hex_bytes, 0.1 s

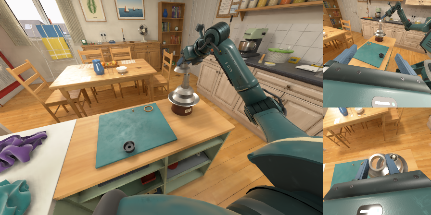R 112 159 574, -32 61 72, 91 -1 41, 46. L -459 155 90, 69 17 70, 68 17 -71, 110. Base. Head -22 38. Camera 513, 0 62 79, 100 0 0

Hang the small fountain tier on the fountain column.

8038BF8A9795801853AD2800800800800800800000800800800800800
